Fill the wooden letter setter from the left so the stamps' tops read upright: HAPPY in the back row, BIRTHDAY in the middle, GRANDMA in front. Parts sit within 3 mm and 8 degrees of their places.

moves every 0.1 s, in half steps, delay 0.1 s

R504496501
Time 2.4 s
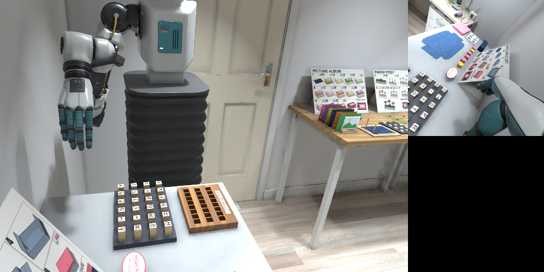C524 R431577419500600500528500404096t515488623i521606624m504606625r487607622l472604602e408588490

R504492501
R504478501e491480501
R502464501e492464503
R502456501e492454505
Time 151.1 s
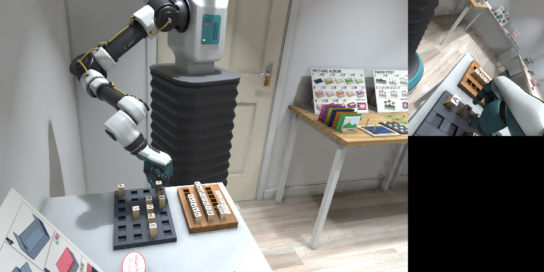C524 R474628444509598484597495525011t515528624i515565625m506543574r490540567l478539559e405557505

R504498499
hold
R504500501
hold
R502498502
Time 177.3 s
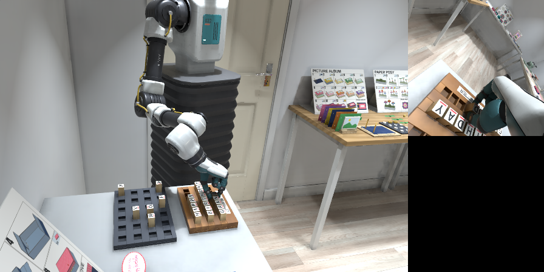C524 R518635442509598484596496528006t516532624i515560626m507545562r490543555l478542550e456587511

R502490502t500496500i499504499
R502486502t500493500i500508499m500500502r500499502l500499501
R502490502t500494500m500499507r500496504l501498505
Rt499498500i500504500m500499505r500499505l500499504
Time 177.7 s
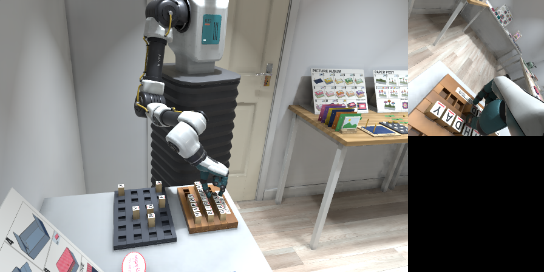C524 R518633443509598484596496528015t516526625i515567625m507545564r490542557l478541551e456587511

Rm500500506r500499503l500500504
Ri499499500m500500506r500501504l501499504
Ri500499500
Rr500501503l501499503
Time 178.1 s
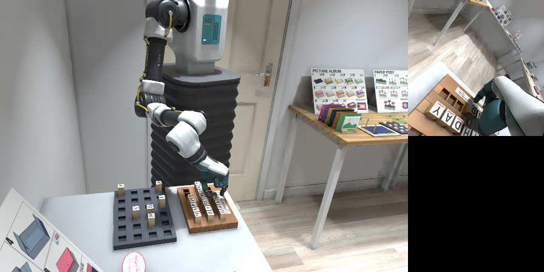C524 R518633443509598484596496528016t515525624i515569625m507544572r490541562l478540557e456587511

R500486502r500500502
R500472502t500502500i500499500m500500501r500499503
R491462494502500500500t500503499i500497499r500499502
R472462483504500501500t501508498i501492498m500500499r500499499l500500499
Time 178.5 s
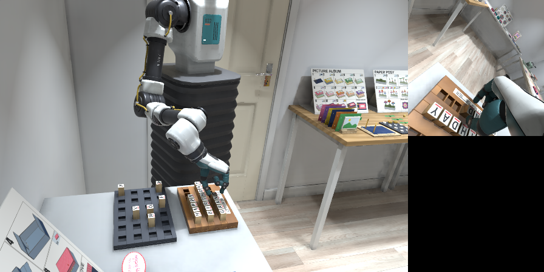C524 R518630443509598484596496528015t515526624i515568625m507544574r490541566l479539559e456587511

R448468466507502503500t500502500i500498500m499500500r500499500l500500501
R427476450509502502500t500504499i500496499m500500499r500500499l500500499
R410486439509502502500t500507498i501493498m500500497r500500497l501500497
R403492436511500502500t499500500i500500501m500500501r500500501l501500500
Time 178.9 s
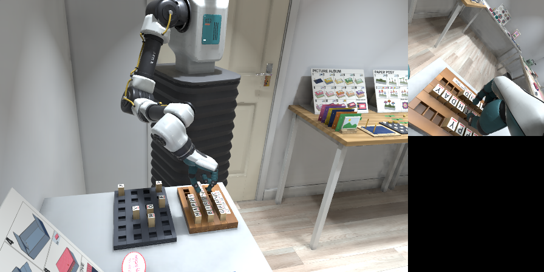C524 R506625434508599488596496527007t516532623i516563624m506543573r490540565l479539559e446582503

R401496434511500502500t500501500i500499500m499500500r500501500l501500500
R399496435511502504500t500494502i499505502m500500502r500500502l500500502
R406500437511502504500
R416506446509502502500t500496501
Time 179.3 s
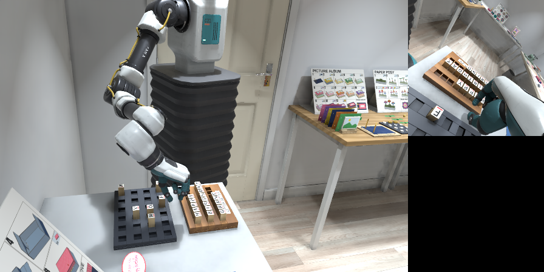C524 R485624421506600496597496525007t515531624i516563625m506543573r490540565l479539559e437571490

R434512456507500503500m500500501
R455518470
R476514484502500502500
hold
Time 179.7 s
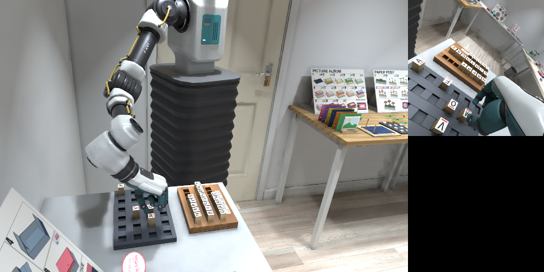C524 R473628412505600501597495525011t515529624i515565626m506543574r490540566l479539559e440565480

R498498502
hold
hold
hold
hold
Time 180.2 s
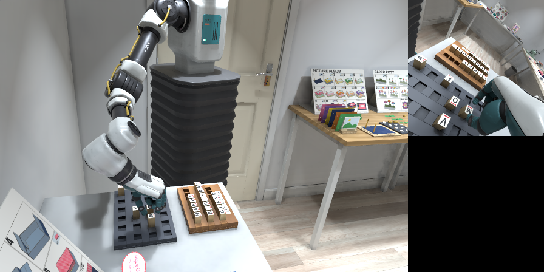C524 R472629412504600501597495525011t515529624i515565626m506543574r490540566l479539559e441564479

R503496504
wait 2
R501496504
R501508504
R501518504
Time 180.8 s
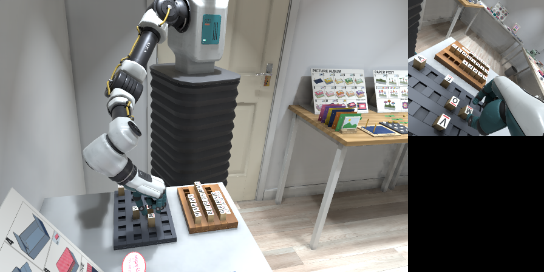C524 R472629412504600501597495525011t515529624i515565626m506543574r490540566l479539559e441564479

R501524504
R501522504t499505500i500494500
R501514504
R501506504t500505500i501493500
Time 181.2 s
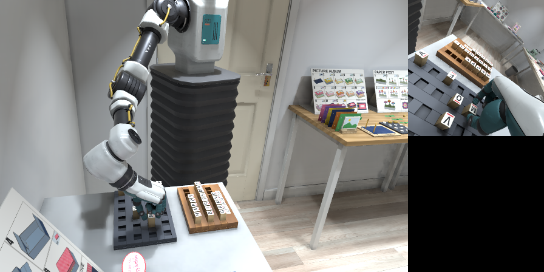C524 R472634412504600501597495525009t515530624i515564626m506543574r490540566l479539559e444564478

Rt501502500i501496499
Rt501506498i501492497m500500499r500500499l500500499
Rt501511497i501489496m500500497r500500497l500500497
Rt501513496i501489496l501500497
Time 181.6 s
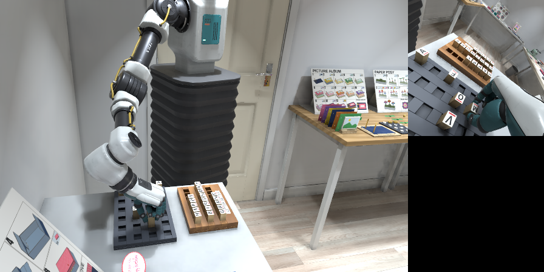C524 R472635412504600501597495525006t515531625i516560626m506543574r490540566l479539559e445564478

Rt501513496i502488496m500500497r500500497
R501490504m500500497r500500497l501501498
R501480504m500500497l501500498
R500464502m500500497r500500497l500500498
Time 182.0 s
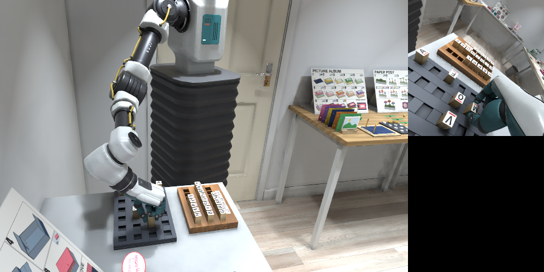C524 R472635412504600501597495525005t515532624i516560626m507544570r490540562l479539556e444564478

R500444502m500500497l500500498
R508436511m500500497r500501497l500500498
R527440525
R550458545m500500497l500501498
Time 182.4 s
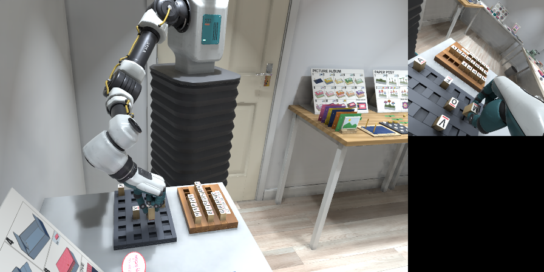C524 R473625413504600501597496525005t515532624i516560626m507544566r491540559l479539553e438564481

R574476563r499501499l500501499
R591492576
R598498582m500501499r499501499l500501499
R600498582
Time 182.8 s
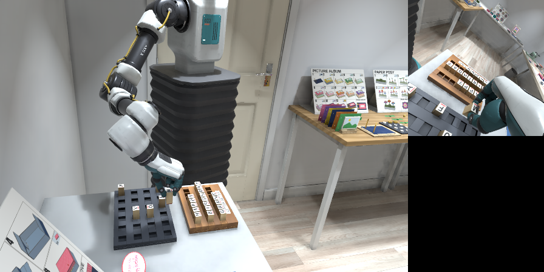C524 R486620424504600501597496525005t515532624i516560626m507544564r490541557l479540552e435570489

R600498582
R595498579r500502499l500501500
R581496567
R564500552
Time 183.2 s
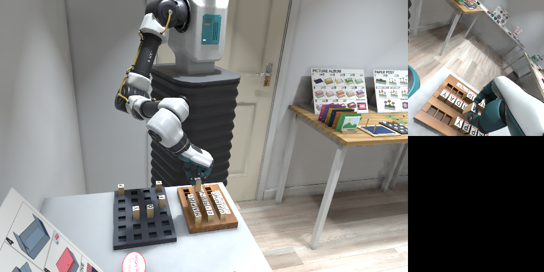C524 R504620439504600501597496525006t515532624i516560626m507545563r490542556l478541551e444580501

R544506538
R527516521
R511528506
R504532497
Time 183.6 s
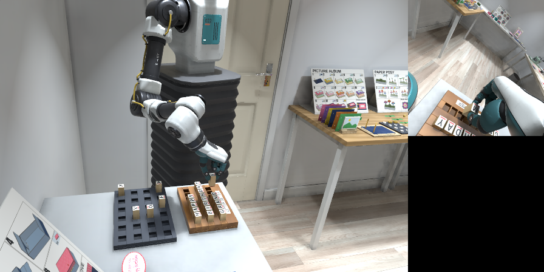C524 R516622449504600501597496525006t515532624i516560626m507545563r490543556l478542551e454585508

R501526496
R504514497
hold
R502498502
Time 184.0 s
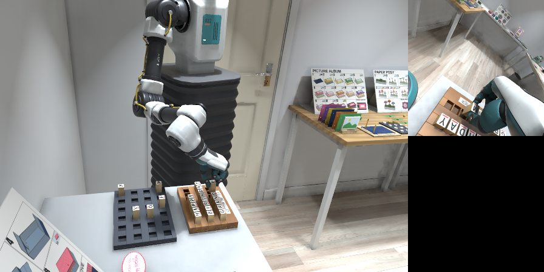C524 R516628448504600501597496525006t515532624i516560626m507545563r490543556l478542551e456586508

hold
R500498502
hold
hold
R500498500
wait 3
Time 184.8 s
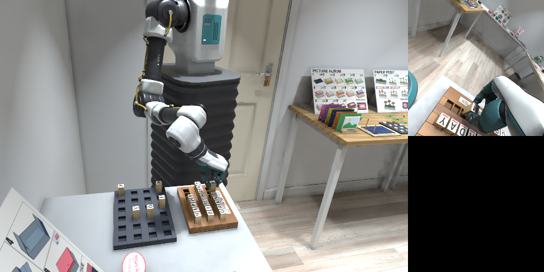C524 R516628448504600501597495525006t515532624i516560626m507545563r490543556l478542551e456586508

R500500502
R500504500
R500508500
R502508502
R502508502
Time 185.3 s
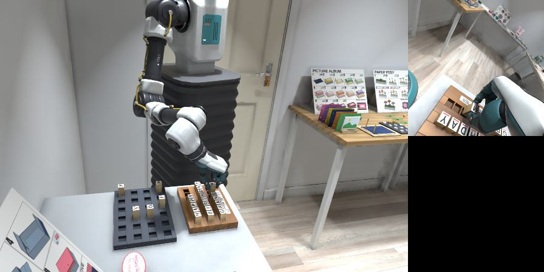C524 R516630447504600501597496525006t515532624i516560626m507545563r490543556l478542551e456586508

R502508502
R500508502
R500508502
R500508502
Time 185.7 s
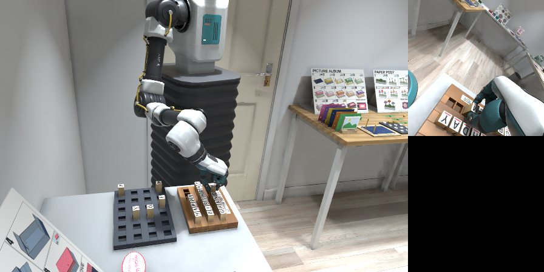C524 R516632448504600501597495525006t515532624i516560626m507545563r490543556l478542551e456586508

R500508502
R502508502
R500508502
R500504502t501506498i501494498
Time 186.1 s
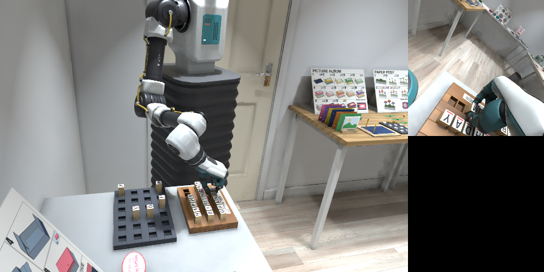C524 R516634448504600501597495525006t515532624i516560626m507545563r490543556l478542551e457586509

Rt501500500i500499500
R502494502t500498500i500502500
R504488501t500496500i500504500
R504486501t500493500i500508500m500500502r500499502l500499501
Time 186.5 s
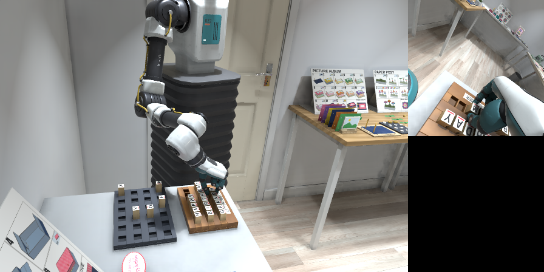C524 R516634448504600501597496525009t515530624i516562626m507545563r490543556l478542551e457586509

Ri499507500m500500504r500496504l501498505
Rt500498500m500499504r500499505l500499503
Ri500501500m500498505r500499503l501499505
Rm500499505r500501504l501499504
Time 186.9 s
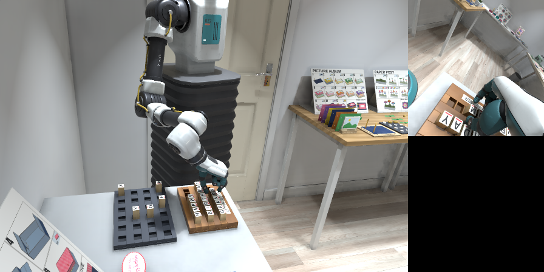C524 R517633448504600501597495525017t515525624i515569626m507544567r490541560l478540555e457586509

Rm499500503
R500488502m499500502r500500503l500499502
R500472502t500501500i500497499m500500504r500499503l500500502
R493462504500510500500t500503500i500496499m500500503l500500501
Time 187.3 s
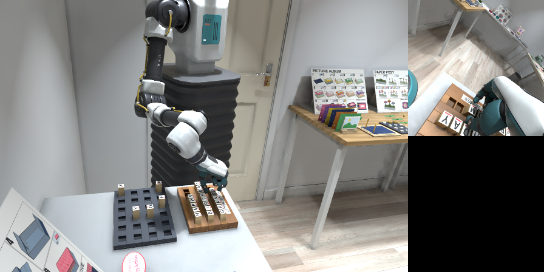C524 R516632448504600501597495525016t515525624i515569626m506543571r490541564l478539559e457586509

R478462504500524500500t501507498i501492498m500501500r500500499l501500499
R457470509500544500500t500502500i500499500m500501500r500500501l501500500
R441478510500560500500t500504499i500496499m500500499r500500499l500500499
R427486515500572500500t499499500i499501500m500500501r500500501l500500501
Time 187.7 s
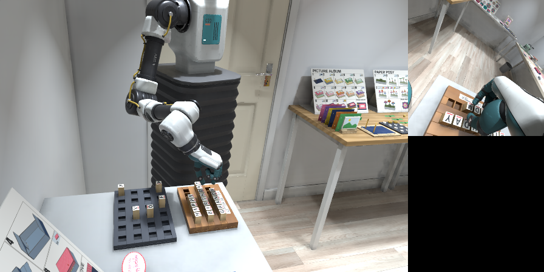C524 R510625448504600500600496503009t516530624i516564625m506544573r490540565l479539559e448586512

R426492515498578500500t500504499i500496499m500500499r500500499l500500499
R423496513498580500500t500499501i500501501m500500501r500500501l500500501
R423498513500580500500t500504500i500497500m500500499r500500499l500500499
R423498512500582500500t500496501i500503501m500500502r500500501l500500501
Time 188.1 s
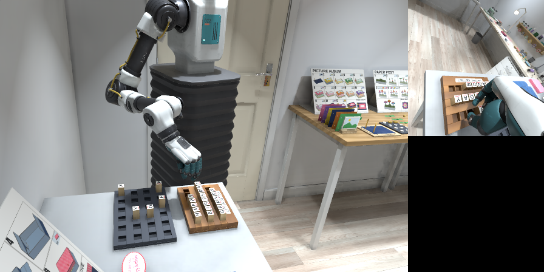C524 R494624451504600498587496451007t515531624i516563625m506543573r490540565l478539559e427581525

R423500512498584500500
R427504511498578502500t500496501
R435508509498568502500i499501500
R448516506500554502500
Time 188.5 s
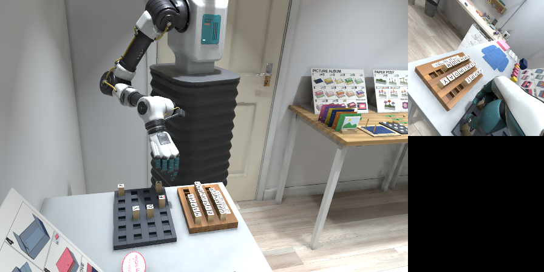C524 R479624453503600496548495412011t515528624i516565625m506543575r490540566l478539560e418577538

R464524505500540502500
R480520502500524502500
hold
R500502500
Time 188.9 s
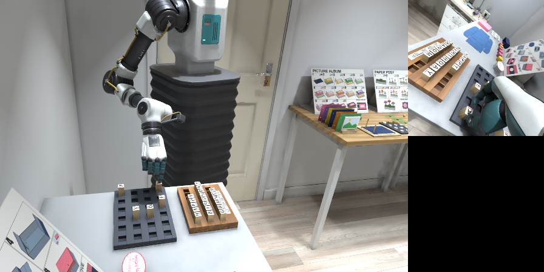C524 R472628454502600496525495403012t515528625i515565625m506543575r490540566l478539560e419577545

hold
hold
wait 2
R504496497
R505498497
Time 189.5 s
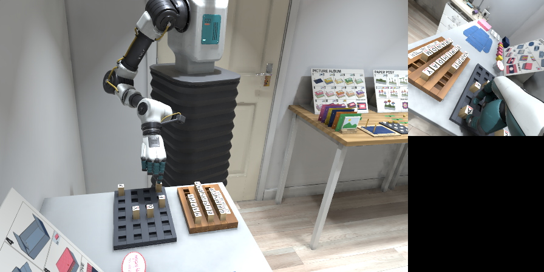C524 R472628454501600496525495403012t515528625i515565625m506543575r490540566l478539560e419577545

hold
hold
hold
R502510502
R502522502
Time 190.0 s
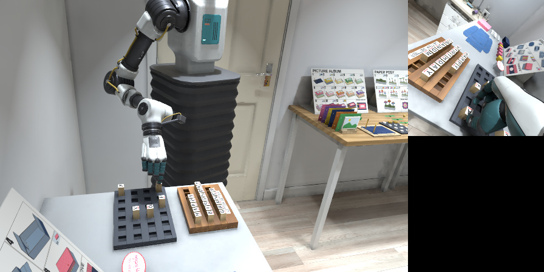C524 R472628453501600496525495403012t515528625i515565625m506543575r490540566l478539560e420577545

R502528502
R502522500t500506500i501496501
R502516500
R502508500t500506500i501494500
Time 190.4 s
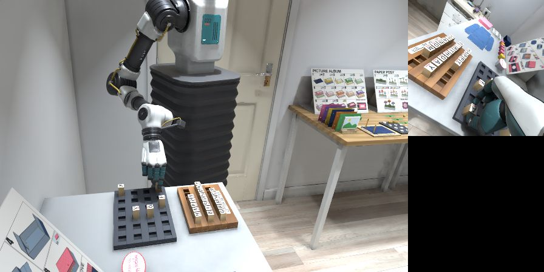C524 R472634454501600496525496403010t515529625i515564626m506543575r490540566l478539560e422579546

Rt500502499i500496499
Rt500506498i500493498m500500499r500500499l501500499
Rt501510497i501489497m500500497r500500497l501500497
R504498499t501513496i502488496
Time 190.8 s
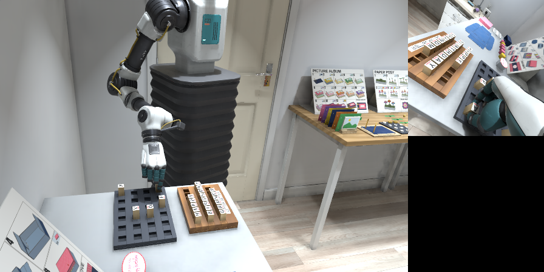C524 R472635454501600496525495403006t515532625i516561626m506543575r490540566l478539560e422579547

Ri502488496m500500497r500500497l501500497
R504494499t501513496i502488496m500500497r500500497l501501497
R502484500m500500497
R502466500m500500497r500500497l500500498
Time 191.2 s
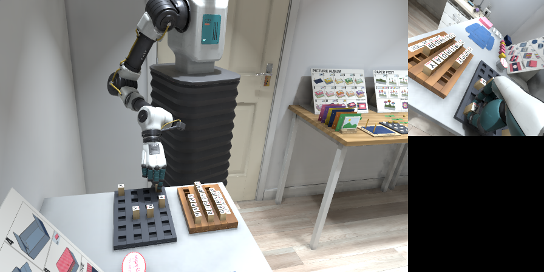C524 R472635454501600496525495403005t515533624i515560626m507544571r490540562l479539556e423579547

R502444500m500500497l500500498
R510434500500492500500m500500497r500501497l500500498
R524442499500478502500
R543458500500460502500m500500497l500501498
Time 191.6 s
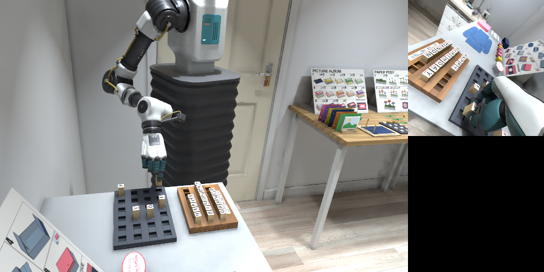C524 R472625454501600495527495404005t515533624i516560626m507544567r490540559l479540553e418576544

R561478498500440500500m500500497r499501499
R571494498500428500500
R577498499500420500500m500501498r500501499l500501499
R581498498502416500500
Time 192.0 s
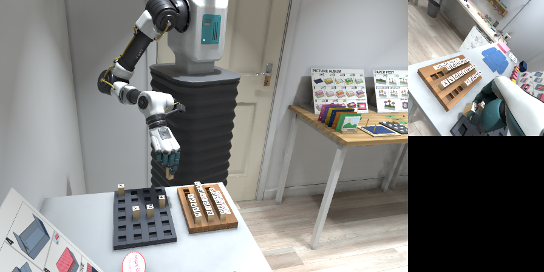C524 R483620454502600496560496420005t515533624i516560626m507544563r490542557l478541551e417576537

R581498498502416500500
R581498498502416500500
R582498500502416498500
R577496499502422498500
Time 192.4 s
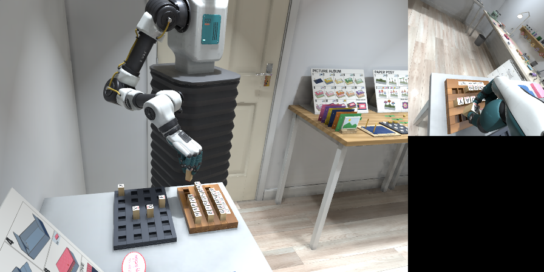C524 R497620454503600498592497461005t515533624i516560626m507545562r490542556l478542551e427581524

R569498498502430500500
R553500500500446500500
R537506501500464500500
R521516502502480500500
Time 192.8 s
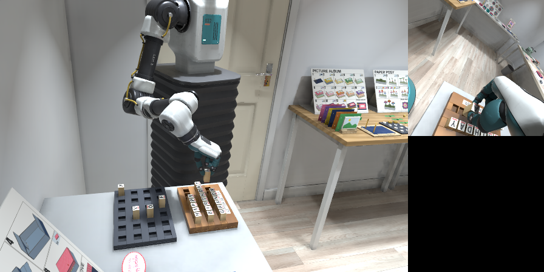C524 R512621453504600500599496516005t515533624i516560626m507545562r490542556l478542551e447586513

R510528500502492500500
R504530497
R502526498
R504514497
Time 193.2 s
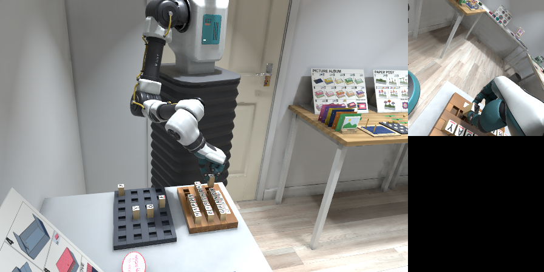C524 R515626453504600501597496525005t515533624i516560626m507545562r490542556l478542551e453586512

R502506500
hold
hold
hold
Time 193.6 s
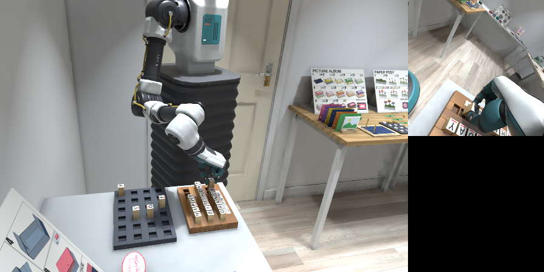C524 R515628453504600501597496524005t515533624i516560626m507545562r490542556l478542551e453587512

hold
hold
R500496502
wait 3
R501500504
R501504504
R503508504
R503510504
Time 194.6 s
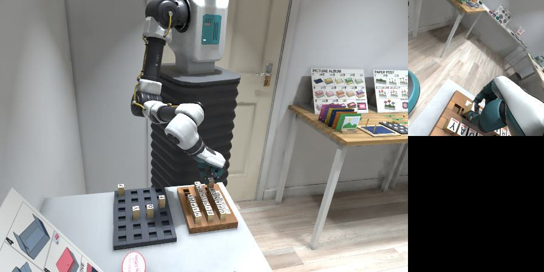C524 R515628453504600501597496524005t515533624i516560626m507545562r490542556l478542551e453587513

R502508502
R500508502
R500508502
R500510502
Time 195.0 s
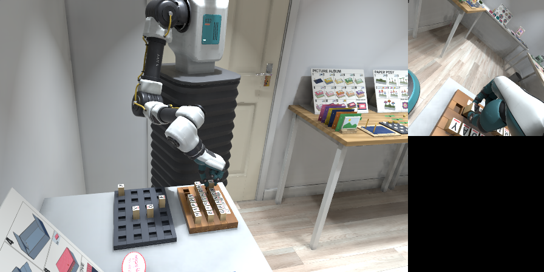C524 R515631453504600501597496524005t515533624i516560626m507545562r490542556l478542551e454587513

R502510502
R502508502
R502508502
R500508502
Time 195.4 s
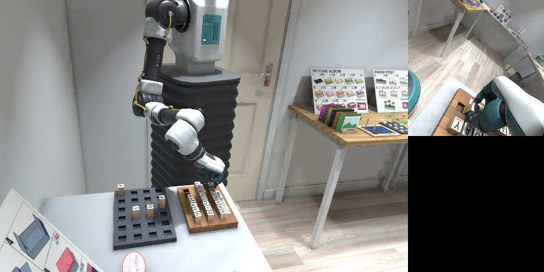C524 R515633453504600501597496524005t515533624i516560626m507545562r490542556l478542551e454587514

R500506502t501506498i501494498
R502500502t500499500i500499500
R502494502t500498500i500502500
R502488502t500496500i499504500
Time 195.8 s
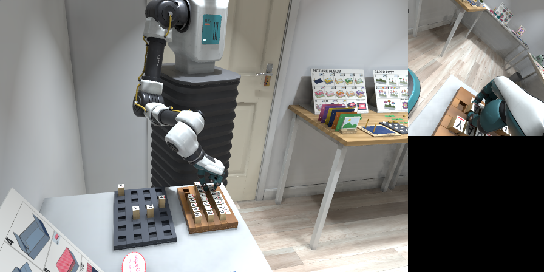C524 R515635453504600501597496524007t515532624i515561626m507545562r490542556l478542551e454587514

R502486502t500493500i499508500m500500502r500499502l500499501
Rt500495500i500506500m500499507l501498505
Rm500499505r500499506l500499504
R502498502m499499507r500499504l501498504
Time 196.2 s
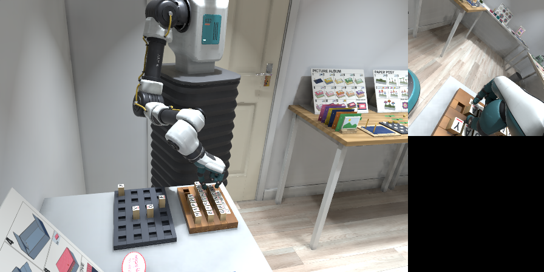C524 R515633453504600501597496524016t515525624i515568626m507544565r490541558l478540552e454587514

Rm499500505l500499504
Rm500500505r500500502l500500504
hold
R502494502m500500502r500500502
